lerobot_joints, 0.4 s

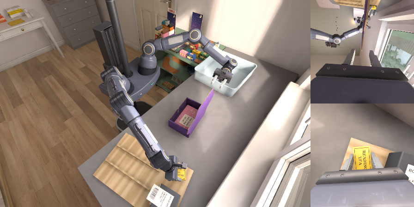R joints 22 65 0 45 7 46 -60, 710 -379 64, 41 23 -88, 49 -87 0, 51. L joints 24 64 23 49 48 87 71, 636 130 288, 1 -100 0, 100 1 -3, 44. Torso joints 516. Base. Camera 773 -610 953, -41 47 -78, 79 61 -5
{"right_j1.pos": 22.4, "right_j2.pos": 65.1, "right_j3.pos": -0.4, "right_j4.pos": 44.6, "right_j5.pos": 7.0, "right_j6.pos": 45.8, "right_j7.pos": -60.4, "right_grip.pos": 46, "left_j1.pos": 23.6, "left_j2.pos": 64.4, "left_j3.pos": 23.0, "left_j4.pos": 49.4, "left_j5.pos": 47.6, "left_j6.pos": 87.1, "left_j7.pos": 70.6, "left_grip.pos": 40, "t1.pos": 515.9, "forward.pos": 0.0, "left.pos": 0.0, "turn_left.pos": 0.0}

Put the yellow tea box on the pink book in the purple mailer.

{"right_j1.pos": 20.5, "right_j2.pos": 53.7, "right_j3.pos": -3.0, "right_j4.pos": 50.7, "right_j5.pos": 8.5, "right_j6.pos": 51.2, "right_j7.pos": -59.6, "right_grip.pos": 44, "left_j1.pos": 23.6, "left_j2.pos": 64.4, "left_j3.pos": 23.0, "left_j4.pos": 49.3, "left_j5.pos": 47.7, "left_j6.pos": 87.1, "left_j7.pos": 70.7, "left_grip.pos": 40, "t1.pos": 514.6, "forward.pos": -0.1, "left.pos": 0.0, "turn_left.pos": 0.0}
